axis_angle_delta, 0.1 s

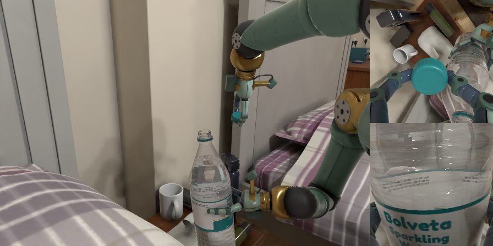R 418 -115 249, 96 -26 -9, -26 -96 0, 78, tips 0 -44 96, 0 45 96. L 362 -168 416, 1 -27 -96, -1 96 -27, 24, tips 0 16 96, 0 -19 96. Camera 504 416 605, -4 -95 -32, -100 4 0

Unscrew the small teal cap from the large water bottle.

right position: 1.7 -1.0 2.4; rotation: 0.05 0.05 -1.00 2.4; gripper: 6.3; thumb: 0.0 5.2 -1.2; index: 0.0 -6.2 -1.9
left position: 0.9 -1.9 0.2; rotation: -0.59 0.10 0.80 7.4; gripper: 1.0; thumb: 0.0 -2.7 -1.6; index: 0.0 3.9 -2.9
